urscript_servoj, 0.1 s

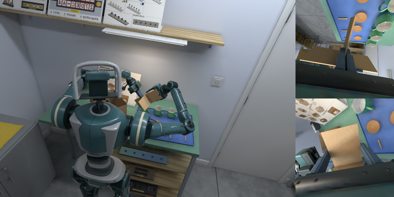R joints 60 53 -39 98 103 -82 53, 501 -198 283, 19 68 -71, -18 -68 -71, 79. L joints 100 10 -98 74 136 -56 127, 471 -137 276, -18 -68 -71, 97 -25 0, 2. Torso joints 508. Base. Camera -652 -319 1104, 80 10 -59, 19 -98 10
servoj([1.0423, 0.9313, -0.6774, 1.7150, 1.7944, -1.4259, 0.9283]) # right
rq_move(72) # right
servoj([1.7481, 0.1740, -1.7045, 1.2899, 2.3658, -0.9748, 2.2100]) # left
rq_move(251) # left
set_torso([0.508])
set_base([0.000, 0.000, 0.0000])

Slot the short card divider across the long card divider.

servoj([1.0396, 0.9316, -0.6773, 1.7157, 1.7935, -1.4245, 0.9270]) # right
rq_move(28) # right
servoj([1.7470, 0.1784, -1.7019, 1.2922, 2.3671, -0.9721, 2.2087]) # left
rq_move(255) # left
set_base([0.000, 0.000, 0.0004])
